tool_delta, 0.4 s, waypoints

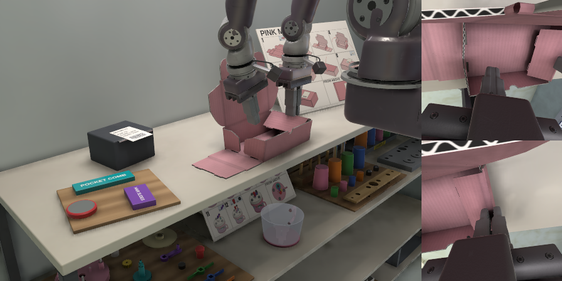R 216 330 1077, 0 100 0, 73 0 69, 8. L 97 311 958, 22 95 20, 75 -30 59, 0. Base. Camera 404, -1 36 93, 100 3 0

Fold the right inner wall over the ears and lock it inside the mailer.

R500501508500500500501 L510575528456502491500 B500500500
